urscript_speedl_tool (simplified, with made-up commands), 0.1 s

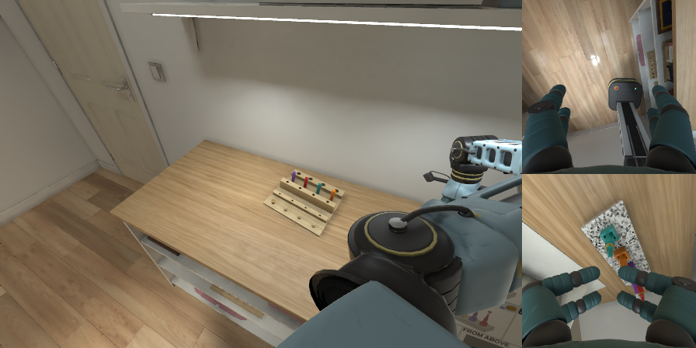R 578 498 367, 17 95 -25, 83 0 57, 19, tips 19 -17 109, 19 18 110, -19 18 109, -19 -18 109. L -477 294 81, 0 100 0, 70 0 72, 112, tips 19 66 131, 19 -66 131, -19 -66 131, -19 66 131. Base. Head -46 41. Camera 635, 0 66 75, 100 0 0

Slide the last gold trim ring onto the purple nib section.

right: speedl(in_tool([0.139, -0.133, -0.075, 0.02, 0.02, 0.08]), a=5)
right: rq_move(211)
right: set_thumb([0.000, 0.000, 0.000])
right: set_index([0.000, 0.000, 0.000])
right: set_middle([0.000, 0.000, 0.000])
right: set_ring([0.000, 0.000, 0.000])
left: speedl(in_tool([0.000, 0.000, 0.000, 0.00, 0.00, 0.00]), a=5)
left: rq_move(0)
left: set_thumb([0.000, 0.000, 0.000])
left: set_index([0.000, 0.000, 0.000])
left: set_middle([0.000, 0.000, 0.000])
left: set_ring([0.000, 0.000, 0.000])
set_base([0.000, 0.000, 0.00])
set_head([0.00, 0.00])
